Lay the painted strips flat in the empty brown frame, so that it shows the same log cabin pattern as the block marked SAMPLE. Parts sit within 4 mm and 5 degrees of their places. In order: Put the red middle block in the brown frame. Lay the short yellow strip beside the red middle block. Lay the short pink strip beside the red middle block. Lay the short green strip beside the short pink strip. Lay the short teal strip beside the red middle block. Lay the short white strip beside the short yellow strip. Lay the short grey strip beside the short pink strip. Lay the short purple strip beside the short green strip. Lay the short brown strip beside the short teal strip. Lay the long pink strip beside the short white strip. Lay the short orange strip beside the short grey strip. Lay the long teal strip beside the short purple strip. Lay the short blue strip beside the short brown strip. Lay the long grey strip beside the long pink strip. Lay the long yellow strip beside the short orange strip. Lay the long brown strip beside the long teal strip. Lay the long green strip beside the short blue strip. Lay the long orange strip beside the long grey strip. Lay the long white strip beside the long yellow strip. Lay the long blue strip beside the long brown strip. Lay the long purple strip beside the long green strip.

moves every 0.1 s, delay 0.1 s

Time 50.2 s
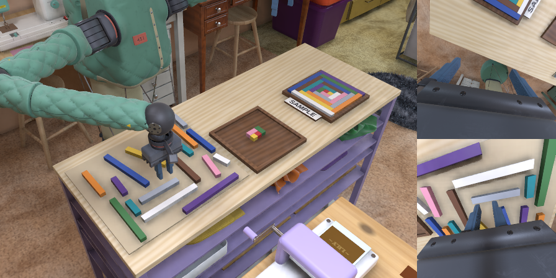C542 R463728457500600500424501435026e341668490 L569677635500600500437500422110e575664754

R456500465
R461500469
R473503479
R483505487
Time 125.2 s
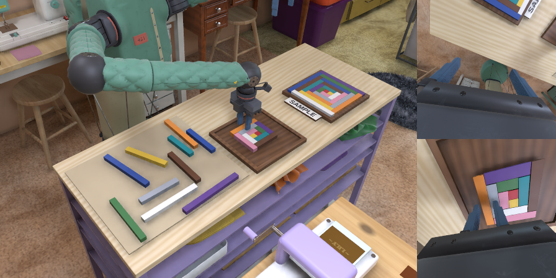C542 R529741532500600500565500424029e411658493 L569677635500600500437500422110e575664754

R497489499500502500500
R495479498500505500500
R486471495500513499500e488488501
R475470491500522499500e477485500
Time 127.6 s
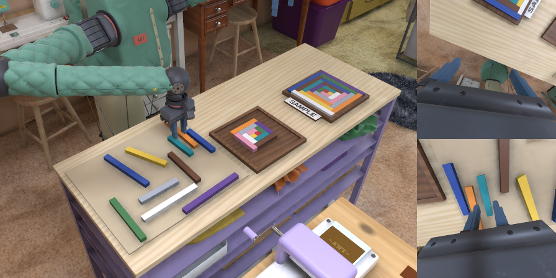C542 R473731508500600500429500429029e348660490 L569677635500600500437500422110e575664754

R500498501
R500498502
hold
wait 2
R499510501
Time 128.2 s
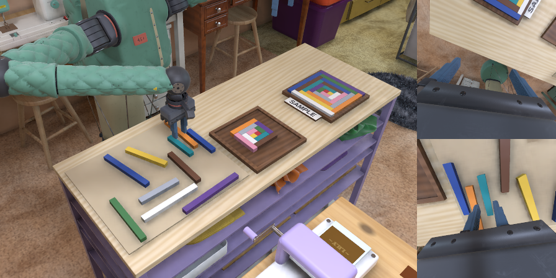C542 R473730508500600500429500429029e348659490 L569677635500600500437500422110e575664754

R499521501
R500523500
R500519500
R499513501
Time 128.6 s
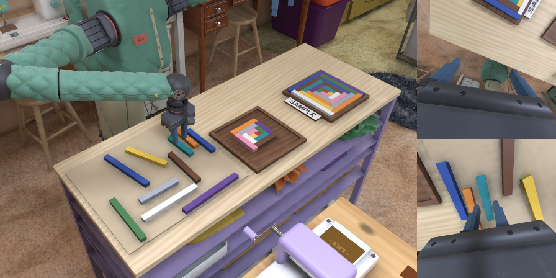C542 R473738508500600500430500429029e349662489 L569677635500600500437500422110e575664754

R499509501
R499504501
R499501501
Re506498499
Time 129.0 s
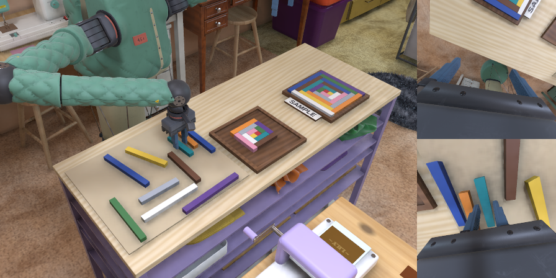C542 R473743508500600500429500429029e350664489 L569677635500600500437500422110e575664754

R500499501500500500488
hold
hold
hold
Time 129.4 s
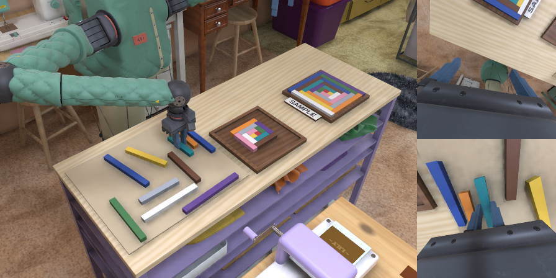C542 R473743508500600500429500429020e350664489 L569677635500600500437500422110e575664754

R499497500
R499490500
R499482501
R499478501
R500478501e504491502
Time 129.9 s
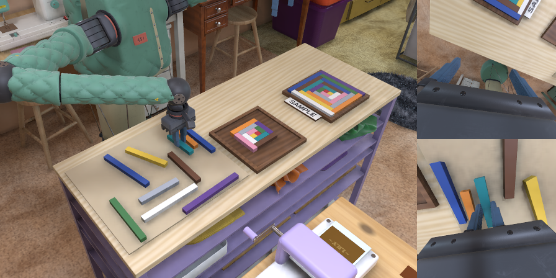C542 R473739508500600500429500429019e349663489 L569677635500600500437500422110e575664754

R499486501
hold
hold
R500499500
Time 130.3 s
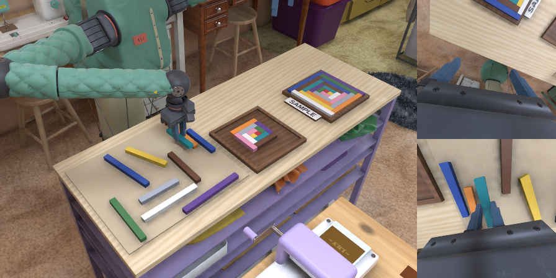C542 R473734508500600500429500429019e348661490 L569677635500600500437500422110e575664754

hold
hold
R508496504
R518494507
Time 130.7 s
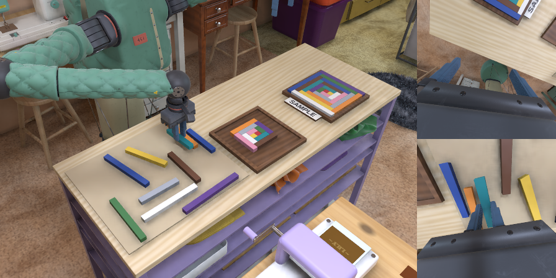C542 R473734508500600500429500429019e349661490 L569677635500600500437500422110e575664754

R532491511500501500500
R544489515e553481499
R552490518500502500500e563479501
R556492520e567483503
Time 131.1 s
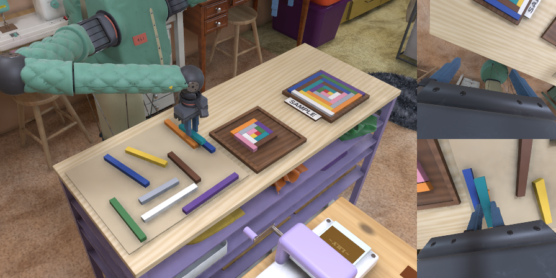C542 R486731513500600500429500430019e363655490 L569677635500600500437500422110e575664754

R556495520499502499500e567489505
R558497520499502499500e568492508
R557498519500502499500e567495510
R556498518500502499500e565498512
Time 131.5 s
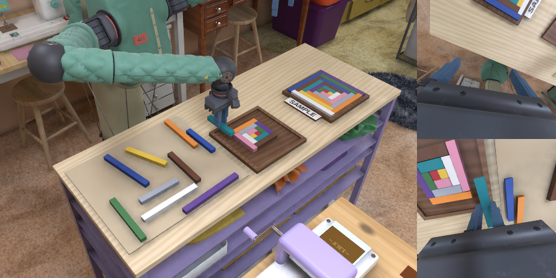C542 R511729521500600500427500432019e390648493 L569678635500600500437500422110e575664754

R555499518500502499500e563500514
R553499518500502499500e559502516
R547499515e553506515
R539499512500501499500e545507514
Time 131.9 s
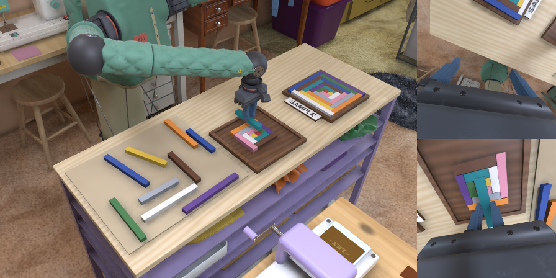C542 R533729529500600500425500434019e415646499 L569678635500600500437500422110e575664754

R529504509
R521509507
R514515504
R507518502
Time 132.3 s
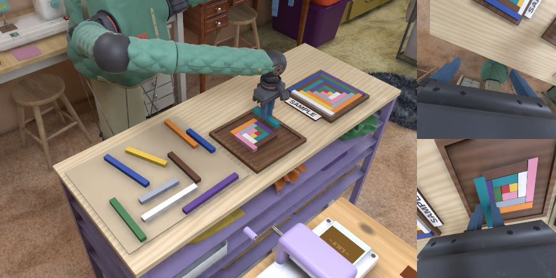C542 R550732535500600500424500435019e429648504 L569678635500600500437500422110e575664754

R500516500
R497511498e507508500
R496508498
R497504499
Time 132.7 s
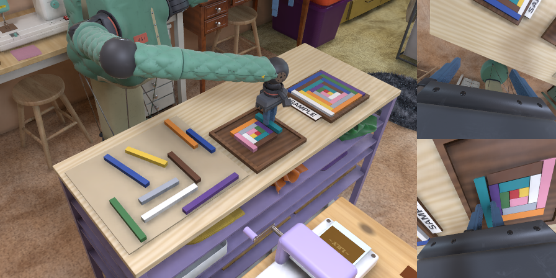C542 R552739535500600500424500435019e432651504 L569678635500600500437500422110e575664754

R497502499
R498500499500500500510
hold
hold
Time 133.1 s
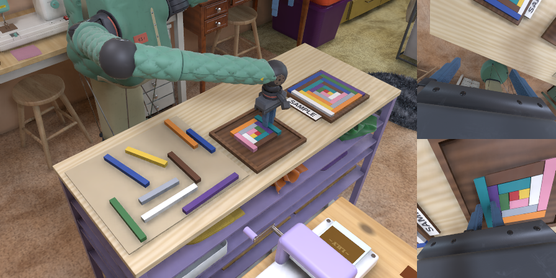C542 R551741535501600500424500435019e432652504 L569678635500600500437500422110e575664754

hold
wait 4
R498499499
hold
hold
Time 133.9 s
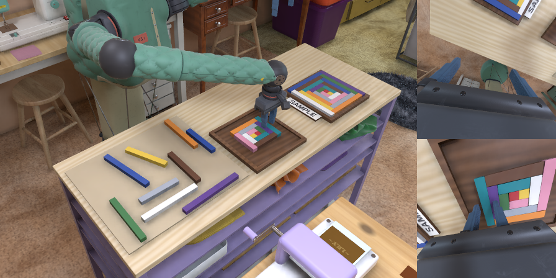C542 R551741534500600500424500435029e432652503 L569678635500600500437500422110e575664754

hold
R498490499
R495480498
R484470494
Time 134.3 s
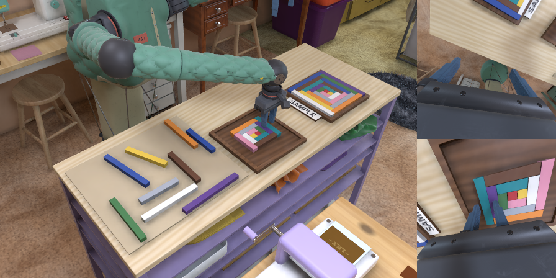C542 R551738534500600500424500435029e431652503 L569678635500600500437500422110e575664754

R471467490e475489494
R457477483e463492489
R447490480500499500500e456500485
R442497477e450505483
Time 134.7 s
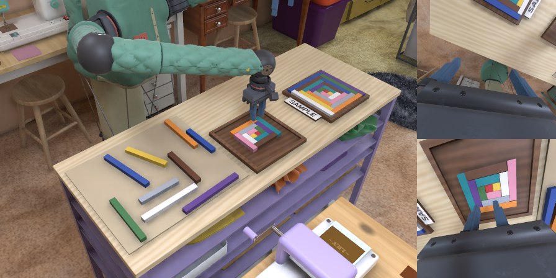C542 R537728528501600499424500435029e418646500 L569677635500600500437500422110e575664754

R442499477e449507485
R443500478500499501500e450509487
R443499478e449511489
R447500479e452511492
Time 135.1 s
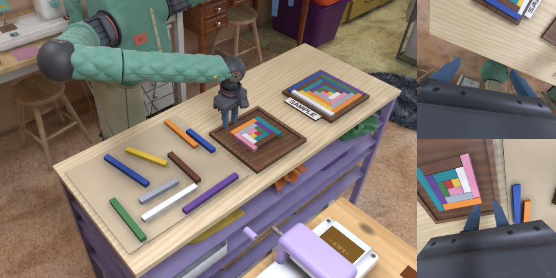C542 R513728518501600499425500434029e393648493 L569677635500600500437500422110e575664754

R454502482e459512494
R469504488e476510496
R481506492
R492504497
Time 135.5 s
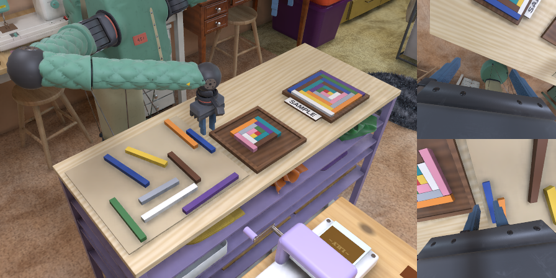C542 R496729511501600500425500434029e373652490 L569677635500600500437500422110e575664754

R497501500
R499499501500499500500
hold
hold
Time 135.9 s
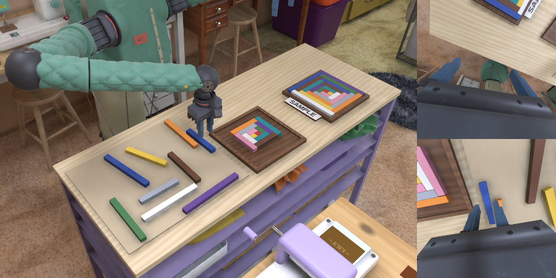C542 R495731510500600500426500433029e371653490 L569678635500600500437500422110e575664754

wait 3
R500498501
hold
R499499501
hold
hold
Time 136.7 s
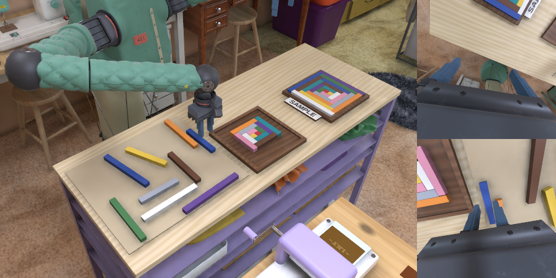C542 R495730511500600500426500433029e371653490 L569677635500600500437500422110e575664754

R499510501
R499520501
R499523500e510509497
R500518500e510506498
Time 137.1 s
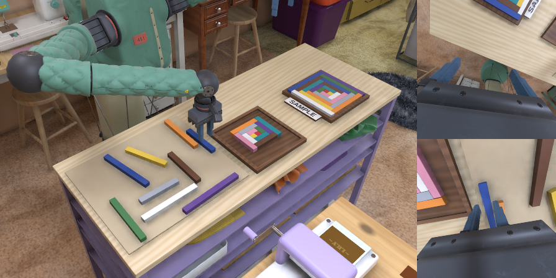C542 R495735511500600500426500433029e372655489 L569677635500600500437500422110e575664754

R499513501e509506498
R499509501
R499505500
R499502500
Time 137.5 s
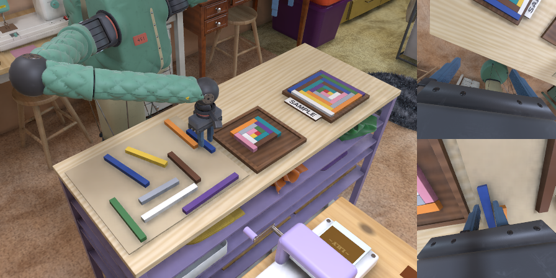C542 R495742511500600500426500433029e373657488 L569677635500600500437500422110e575664754

hold
hold
R499498500500500500488
hold
hold
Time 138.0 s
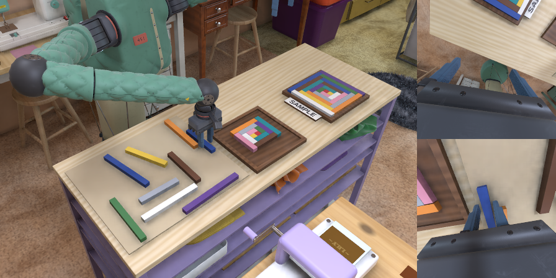C542 R495743511500600500426500433029e373657488 L569677635500600500437500422110e575664754

hold
R499497501
R499490501
R499482500
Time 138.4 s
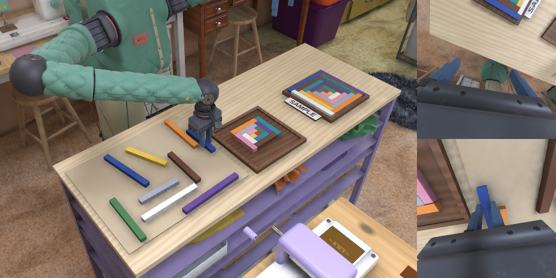C542 R495742511500600500426500433019e373657488 L569678635500600500437500422110e575664754

R499478500
R499479501e504493502
R499486501
hold
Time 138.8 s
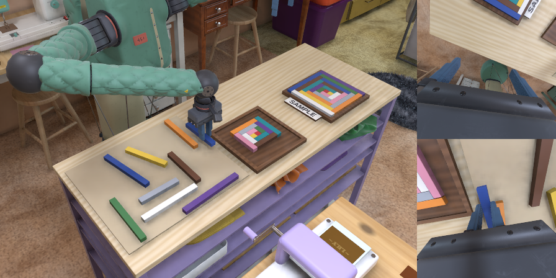C542 R495734511500600500426500433019e372655489 L569677635500600500437500422110e575664754

hold
hold
R508496501500497500500
R517493501500493500500
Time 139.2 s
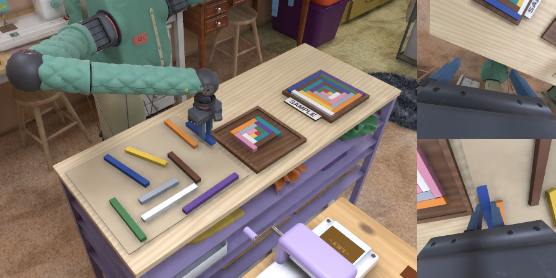C542 R495734511500600500426500433019e372654489 L569678635500600500437500422110e575664754

R527492502500485500500
R535491503500478500500e540498502
R536491503500474500500e541498503
R533492502500473500500e539501503
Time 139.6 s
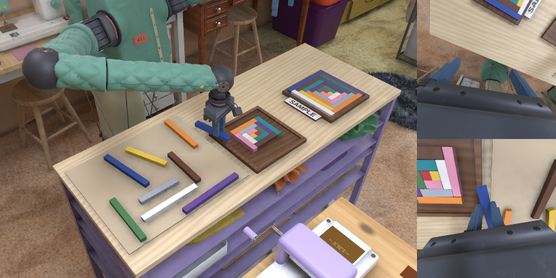C542 R508731512500600500446500416019e383653490 L569678635500600500437500422110e575664754

R531494502500472500500e537505502
R529497502500473499500e535508502
R529498501500473499500e534508503
R529498501500473499500e535509504
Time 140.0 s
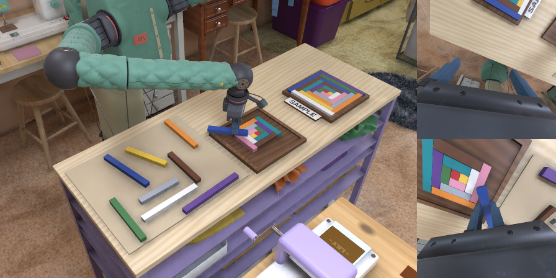C542 R522729512500600500484500401019e397653492 L569678635500600500437500422110e575664754

R530498502499473500500e535509505
R530498502499473500500e536511505
R531499501500473500500e536511506
R533499501500473499500e538510508
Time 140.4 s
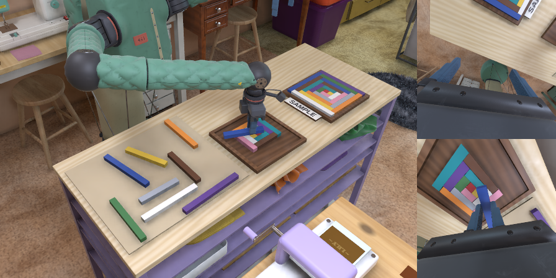C542 R536729513500600500526500403019e410655494 L569678635500600500437500422110e575664754

R533500502500474499500e538511509
R534500502500476499500
R529504501500482499500
R521509501499489500500
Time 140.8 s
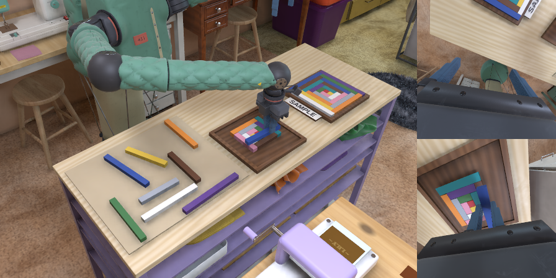C542 R551730514500600500559500419019e424659497 L569678635500600500437500422110e575664754

R514515501499494500500
R507517500
R501516501e510511502
R498512502e507509501
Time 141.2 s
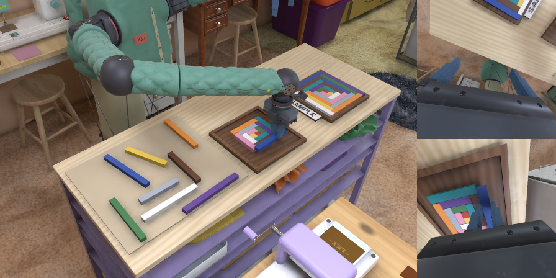C542 R557736515500600500565500424019e431663499 L569678635500600500437500422110e575663754

R497507502e506507501
R497505501
R498501501
R498500501500500500510
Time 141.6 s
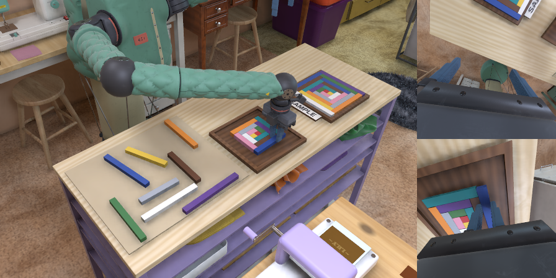C542 R556740515500600500565500424019e431664499 L569678635500600500437500422110e575664754

hold
hold
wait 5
R498498499
hold
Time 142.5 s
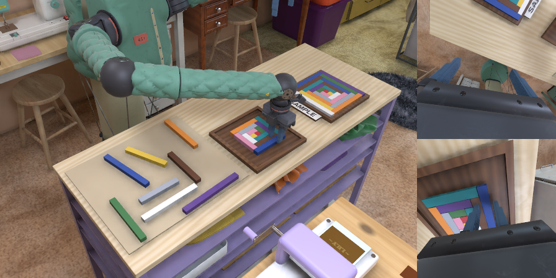C542 R556741516500600500565500424029e431664499 L569678635500600500437500422110e575664754

hold
hold
R498490500
R495480498
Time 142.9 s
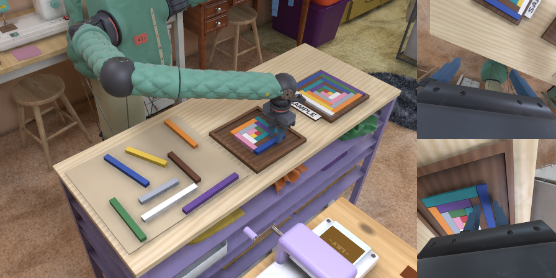C542 R556741515500600500565500424029e431664499 L569678635500600500437500422110e575664754

R485471492
R473469485e480491494
R460477477e467494489
R451489472e459501486
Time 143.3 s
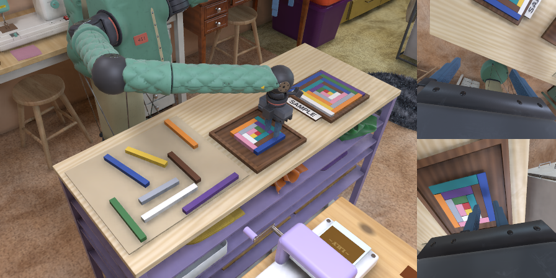C542 R550730512500600499565500424029e424660497 L569678635500600500437500422110e575663754

R447498469501501500500e455506485
R448499470e456507487
R448499471e456508489
R447499470e455509491
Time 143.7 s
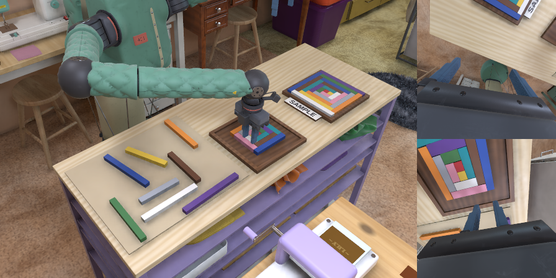C542 R529728499501600500564500423029e402660490 L569677635500600500437500422110e575664754

R448498470e456509493
R447499469e456511494
R446499470e456511496
R447499470500501500500e458511498
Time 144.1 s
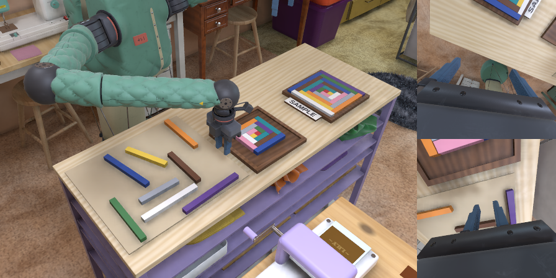C542 R506728485501600500564500423029e379663487 L569677635500600500437500422110e575664754

R449499471e460511500
R449499471e462513501
R448498471500500501500e462512503
R449498471e464512504
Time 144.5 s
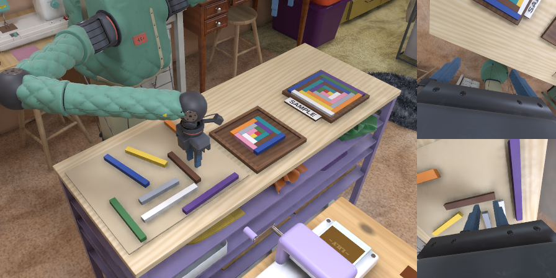C542 R487728473501600500564500423029e357668486 L569677635500600500437500422110e575664754

R453500473e469514504
R460502478e475512504
R471504485e484508503
R483504491
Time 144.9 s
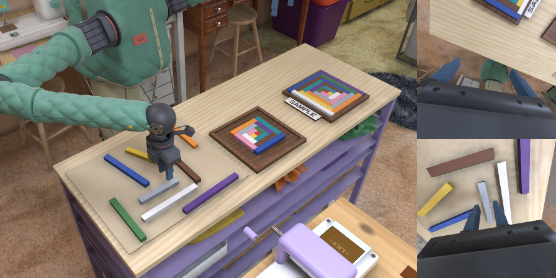C542 R464729459500600500564500423029e340674489 L569677635500600500437500422110e575664754

R493502497
R498500500
hold
hold
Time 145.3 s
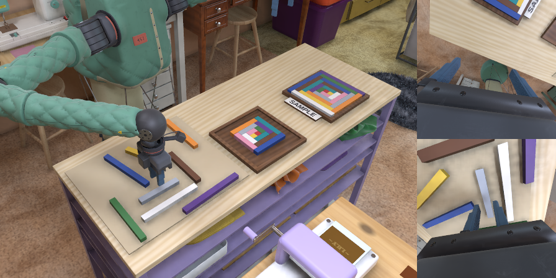C542 R459731456500600500564500423029e337675489 L569677635500600500437500422110e575664754

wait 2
R501497502
R501497503
R501498503
R500498502
